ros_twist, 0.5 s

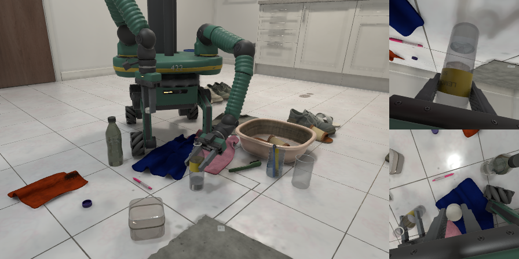R 426 -161 293, 1 0 -100, -89 -46 -1, 32. L 590 -22 110, 51 -75 -42, 83 56 0, 56. Base. Camera 1434 -281 600, -89 27 -36, 28 96 2

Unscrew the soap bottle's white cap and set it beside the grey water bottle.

right_twist: {linear: {x: -0.179, y: -0.178, z: 0.015}, angular: {x: -0.01, y: 0.00, z: -1.42}}
right_gripper: {position: 0.000}
left_twist: {linear: {x: 0.000, y: 0.000, z: 0.000}, angular: {x: 0.00, y: 0.00, z: 0.00}}
left_gripper: {position: 0.052}
cmd_vel: {linear: {x: 0.000, y: 0.000}, angular: {z: 0.000}}
